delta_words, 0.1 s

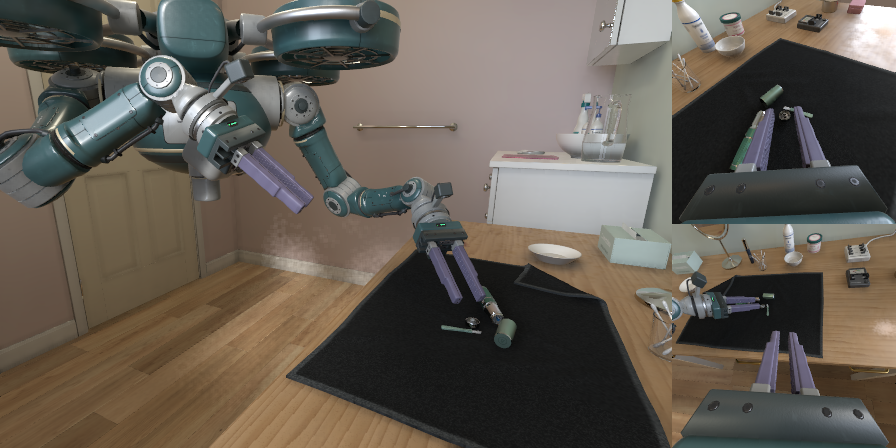R -48 86 465, 75 64 -17, -39 22 -89, 13. L 205 243 516, 17 54 -82, -98 0 -20, 29. Camera 291, 0 25 97, 100 0 0

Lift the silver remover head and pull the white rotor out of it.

R right 12 up 1 away 3 tipaway 1 cw 4 tipright 1 L right 1 down 8 near 6 tipaway 0
